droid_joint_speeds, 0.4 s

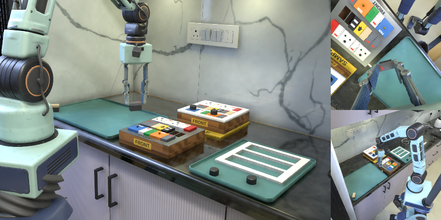R joints 17 14 -9 114 3 52 -60, 411 -173 121, 1 0 -100, -54 84 0, 43. Torso joints 333. Base. Camera -719 -489 421, 94 18 -28, 19 -98 3

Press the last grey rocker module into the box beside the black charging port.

[0.59, 0.01, -0.07, -0.01, 0.03, 0.01, -1.54, 0.76, 0.000, 0.000, 0.000, 0.000]
